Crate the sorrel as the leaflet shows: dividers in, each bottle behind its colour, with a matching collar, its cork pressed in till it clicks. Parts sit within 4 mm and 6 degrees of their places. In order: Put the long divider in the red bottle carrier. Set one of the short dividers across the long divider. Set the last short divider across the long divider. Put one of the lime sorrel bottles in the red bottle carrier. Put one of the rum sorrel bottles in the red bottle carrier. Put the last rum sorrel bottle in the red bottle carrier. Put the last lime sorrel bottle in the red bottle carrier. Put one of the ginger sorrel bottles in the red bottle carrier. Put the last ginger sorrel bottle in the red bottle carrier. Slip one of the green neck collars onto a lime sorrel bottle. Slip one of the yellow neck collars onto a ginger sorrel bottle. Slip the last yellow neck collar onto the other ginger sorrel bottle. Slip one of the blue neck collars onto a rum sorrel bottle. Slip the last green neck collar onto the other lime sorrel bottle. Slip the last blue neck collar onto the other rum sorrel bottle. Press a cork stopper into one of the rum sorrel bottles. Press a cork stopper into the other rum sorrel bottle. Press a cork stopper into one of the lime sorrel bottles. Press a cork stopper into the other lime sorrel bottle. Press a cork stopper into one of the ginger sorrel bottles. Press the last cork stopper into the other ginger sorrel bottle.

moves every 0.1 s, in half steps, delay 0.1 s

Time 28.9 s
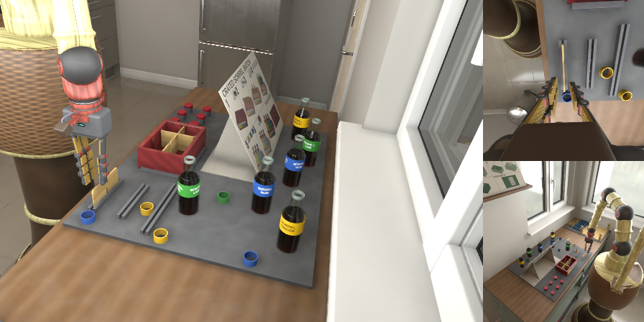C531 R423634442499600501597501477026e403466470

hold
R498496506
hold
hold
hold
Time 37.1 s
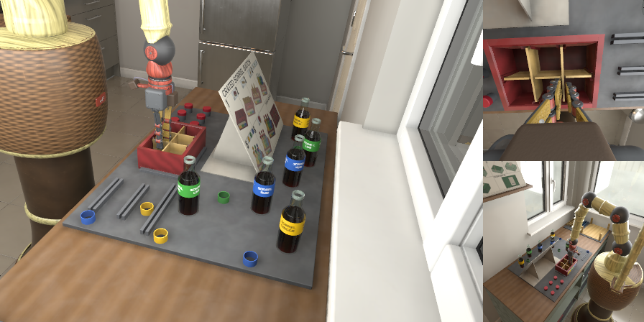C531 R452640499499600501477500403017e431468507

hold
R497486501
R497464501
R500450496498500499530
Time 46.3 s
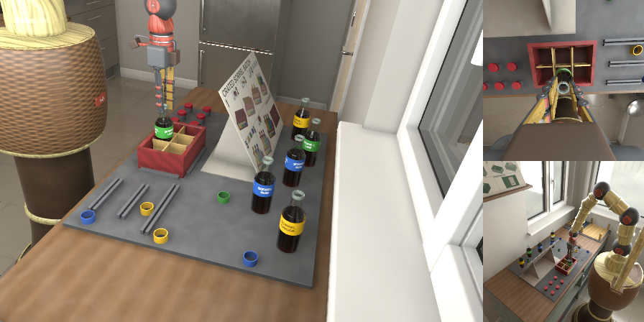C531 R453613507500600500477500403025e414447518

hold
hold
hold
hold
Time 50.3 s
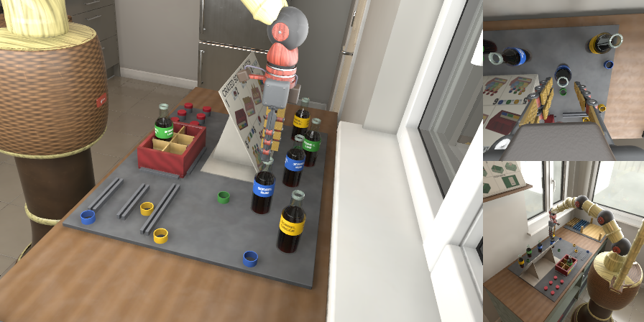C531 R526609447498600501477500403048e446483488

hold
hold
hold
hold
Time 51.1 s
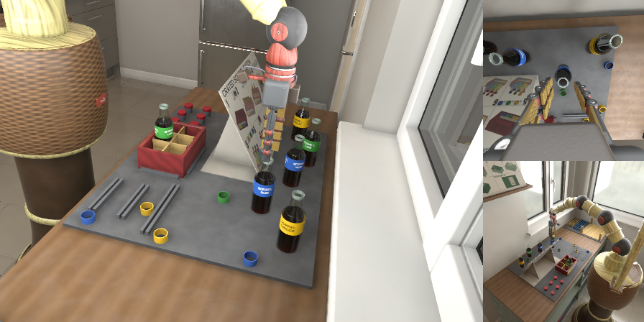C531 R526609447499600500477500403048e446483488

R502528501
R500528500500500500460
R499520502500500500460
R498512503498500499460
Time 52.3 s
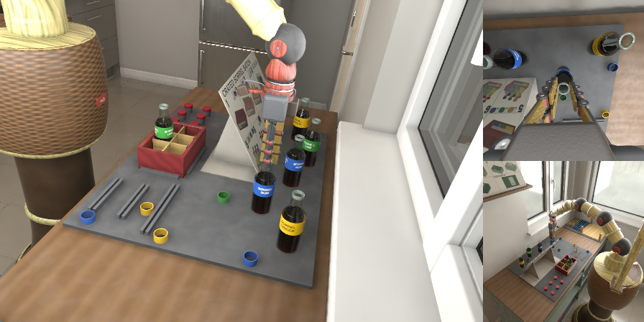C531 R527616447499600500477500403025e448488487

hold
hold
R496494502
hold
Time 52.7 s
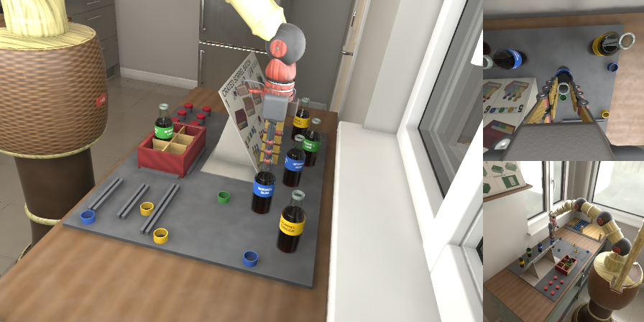C531 R527616447500600500477500403025e448488487

hold
hold
R494478506
R486462510
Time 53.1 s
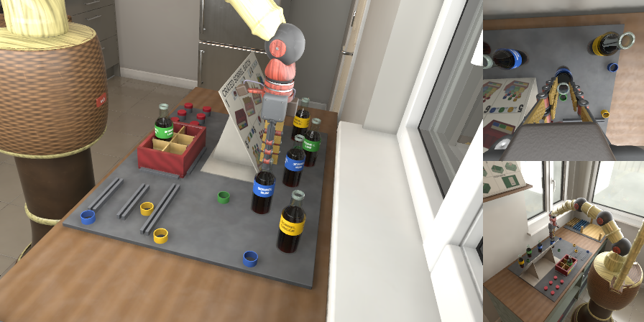C531 R527616447500600500477500403025e448488487

R466452521
R437452536
R418450547
R409450554
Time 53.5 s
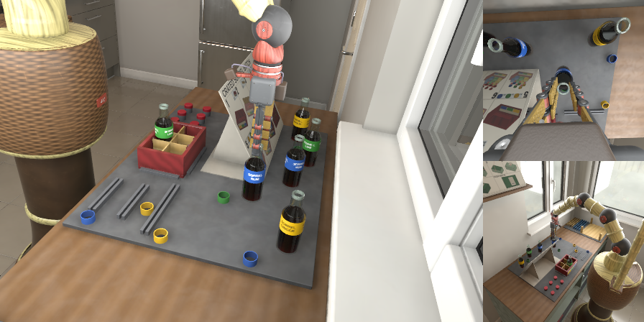C531 R518608452501600500477500403025e442477490

R405456556
R407458553
R415462548
R422464545
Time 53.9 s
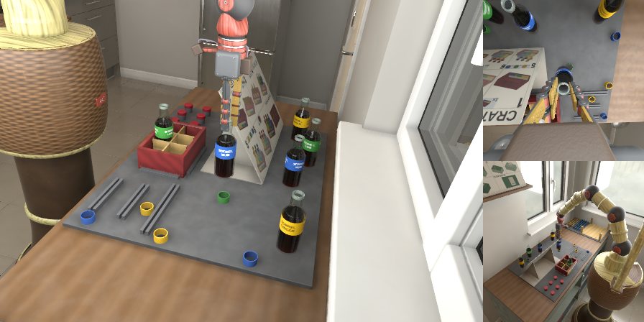C531 R498599463501600500477500403025e430459497

R420464549
R415460553
R408460555
R405458556
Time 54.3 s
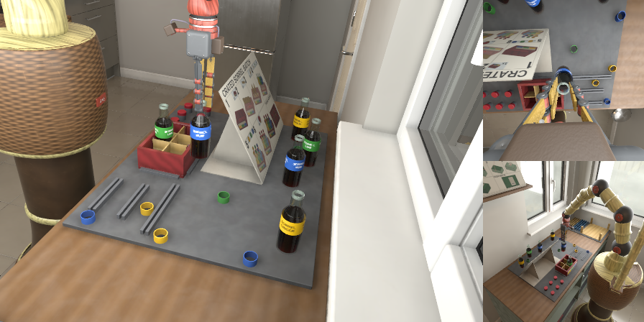C531 R481592473501600500477500403025e417447505

R404460558
R407462557
R409466554
R417470549
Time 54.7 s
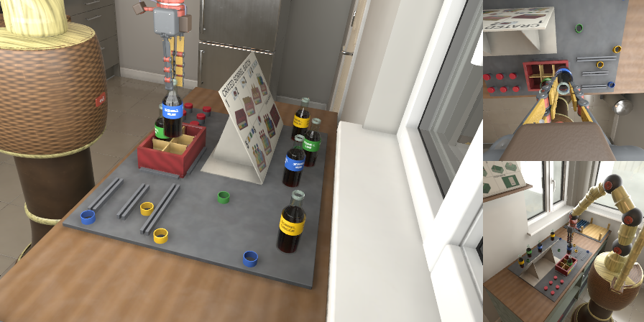C531 R460585486501600500477500403025e400436514

R440486535
R464500520
R486504508
hold
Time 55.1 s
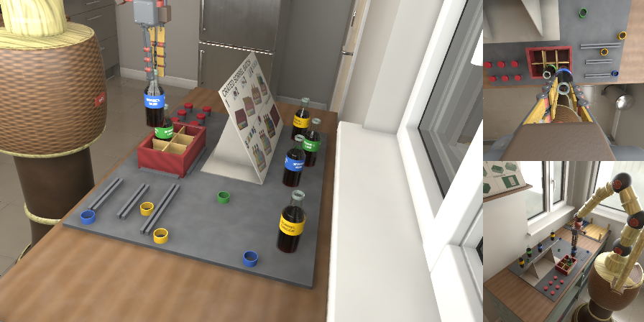C531 R449583492500600500477500403025e390432519

hold
hold
hold
hold
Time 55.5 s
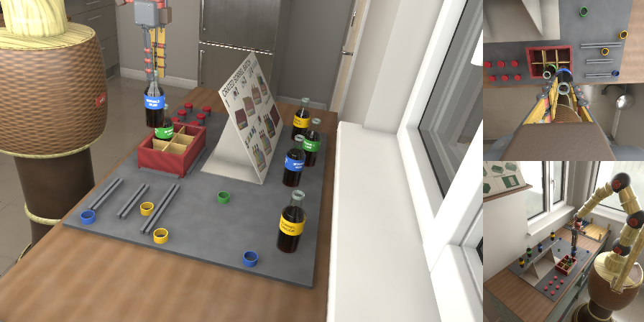C531 R449583492500600500477500403025e390432519

hold
R499496497
hold
hold
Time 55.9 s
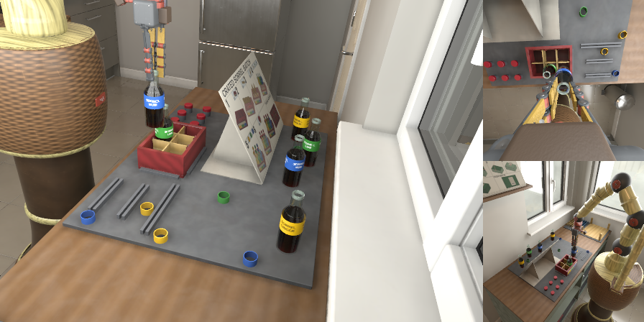C531 R449583492500600500477500403025e390432519

R496494500
hold
R497502501
R497514501
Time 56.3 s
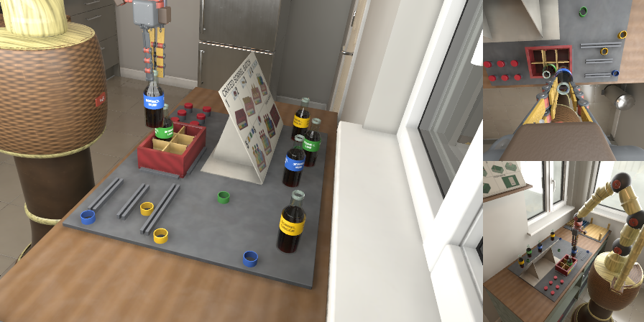C531 R449584492500600500477500403025e390432519

R497530501498500499500
R498544499
R498550499
R497552501
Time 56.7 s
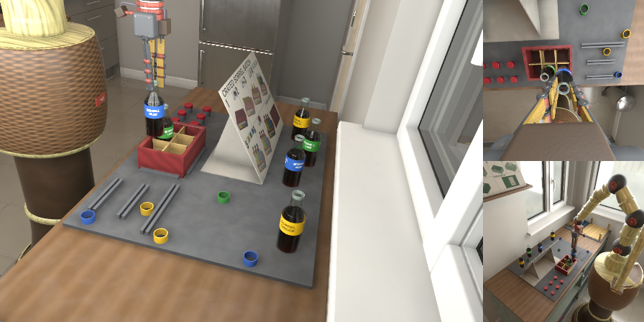C531 R449592492500600499477499403025e395435517

R497554501
R496554500
R497552498
R497550501
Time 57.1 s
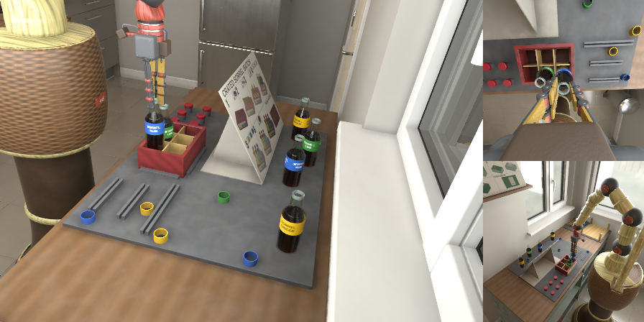C531 R449604492500600499477499403025e404441513

R497540501
R497526501
R497512501
hold
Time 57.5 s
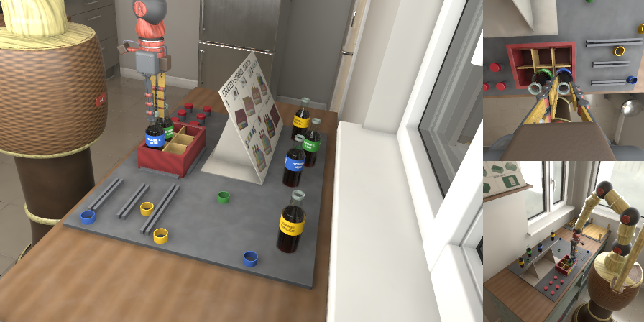C531 R449613492500600499477499403025e410447510

hold
hold
hold
hold
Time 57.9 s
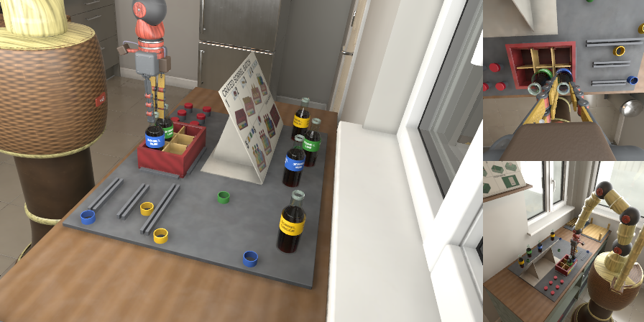C531 R449613492500600499477499403025e411448510

R500498500
hold
hold
hold
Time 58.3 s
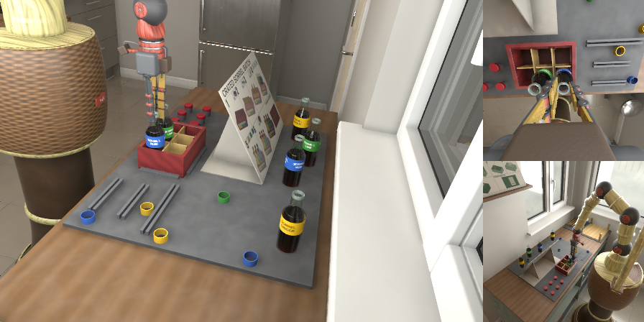C531 R449613492500600499477499403025e411448510

R497496501500500500500
hold
hold
hold
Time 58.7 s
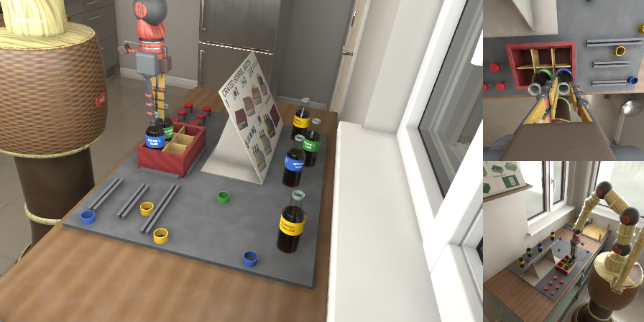C531 R449613492500600500477499403025e411448510

R497494501
hold
hold
hold
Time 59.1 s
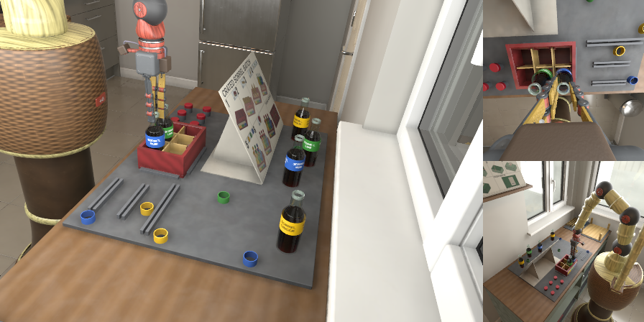C531 R449613492500600499477499403025e411448510

R497498501500500500519
hold
hold
hold
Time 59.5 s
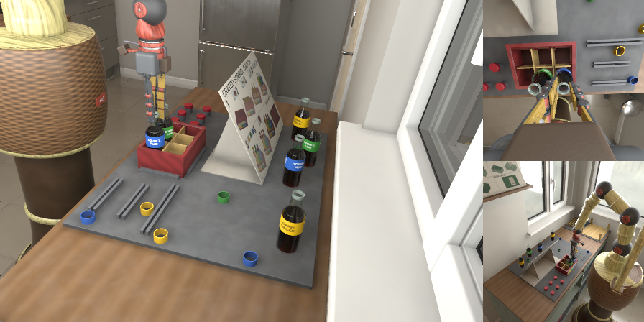C531 R449613492500600499477499403026e411448510

hold
hold
hold
hold
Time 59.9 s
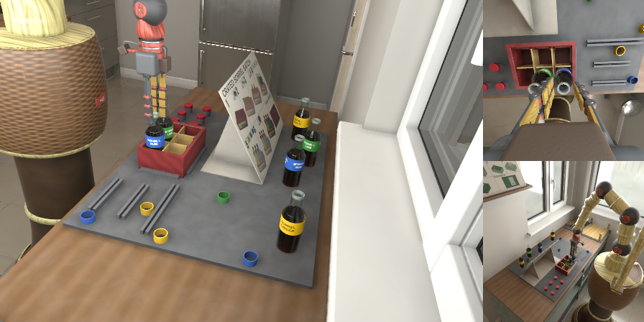C531 R449613492500600499477499403044e411448510

R498492499500500500504
R498474499
R503456499
R514448500
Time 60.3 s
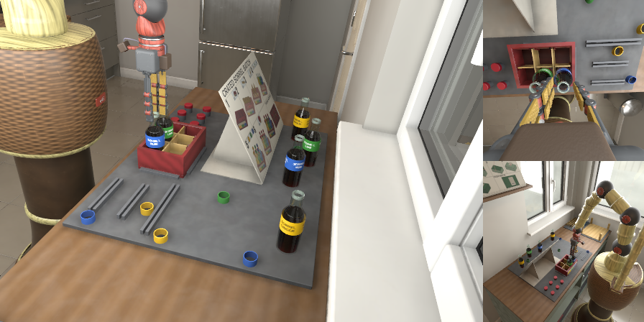C531 R449610492500600499477499403044e410447510

R530446498
R555440495
R577432490
R589430490
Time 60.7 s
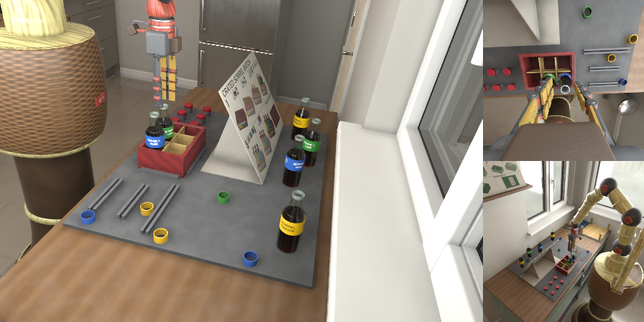C531 R461596491500600499477499403048e406441514

R591432491
R592436489
R595440489501500498500
R600452488
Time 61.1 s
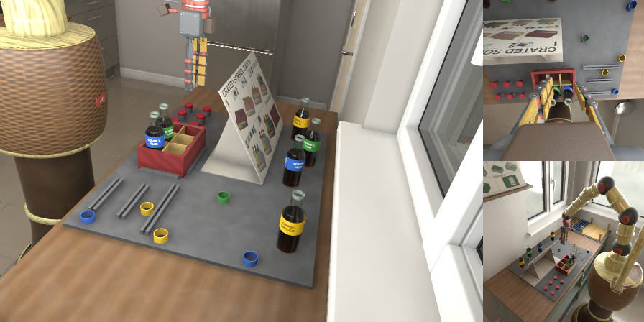C531 R479585489499600499477499403048e409440514

R605468488
R606498486
R606522486
R603540487501500498500
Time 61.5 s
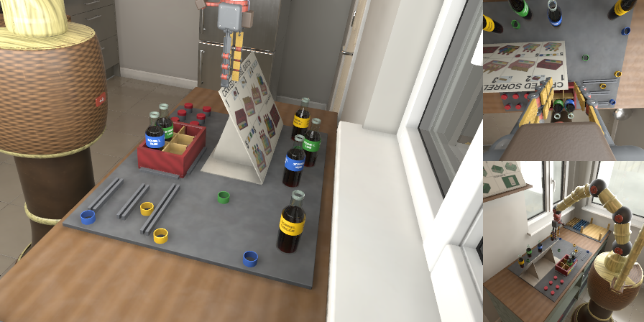C531 R502581486499600500477499403048e420445513

R600546488
R597550488
R597548488499500497500
R596550490
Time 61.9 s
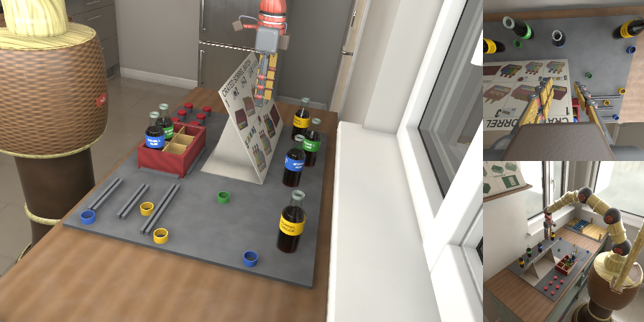C531 R524591483498600500477500403048e438461509

R596550490
R592552489
R582548490
R554542494
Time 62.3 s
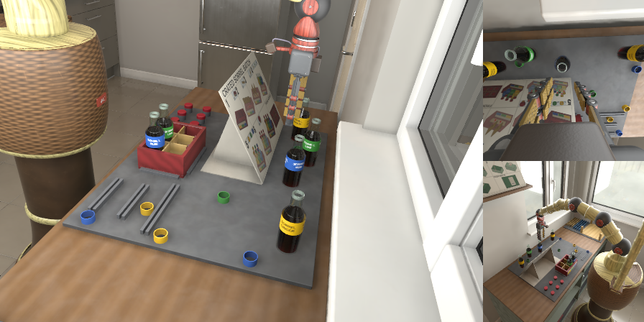C531 R547604480498600500477500403048e456487506

R527530495
R507514497
hold
hold
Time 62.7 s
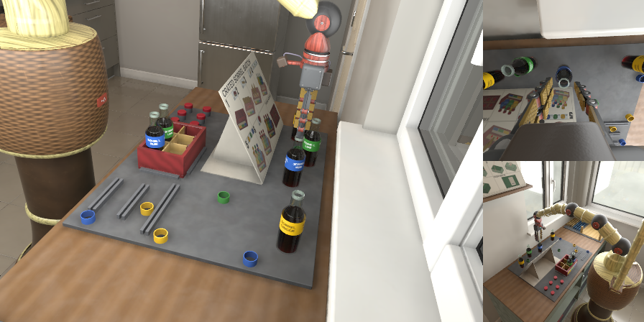C531 R551609480499600500477500403048e459493506

hold
R498510499
R499520497
R498528496
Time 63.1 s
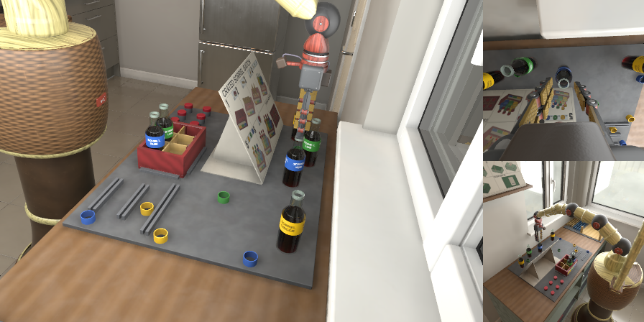C531 R551610479499600500477500403048e459494505

R498530499500500500460
R496524500500500500460
R497514501500500500460
hold
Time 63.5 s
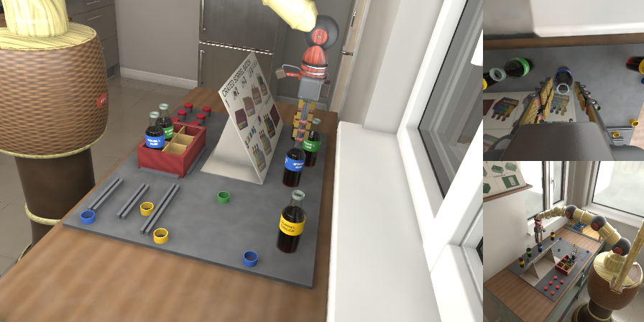C531 R551616479499600500477500403048e460499505

R494498501501500498460
R497496501499500497460
hold
hold
